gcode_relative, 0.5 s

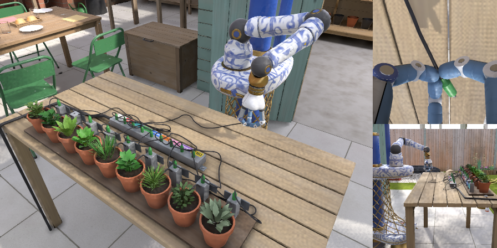R 386 240 67, 12 -1 -99, -82 56 -10, 2, tips 0 -3 132, 12 7 132, -10 6 132. Base. Camera 1261 597 736, -64 -50 -58, -60 80 -1

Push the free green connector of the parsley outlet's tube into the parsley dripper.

G91 G1 X49.0 Y-126.1 Z30.6 A-8.3 B-12.9 C14.0 S0.0
M100 (thumb) 0.0 2.3 -1.4
M100 (index) -3.7 -2.0 -2.4
M100 (middle) 3.5 -1.6 -2.6
